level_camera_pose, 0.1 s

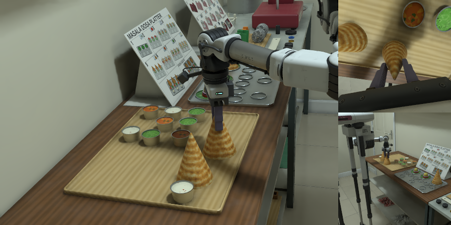R 80 535 1099, -1 100 0, -6 0 100, 38. Base. Camera 631, -4 41 91, 100 10 0
R520634525499600500494500600038 B500500500

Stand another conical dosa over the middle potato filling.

R520633525499600500494500600035
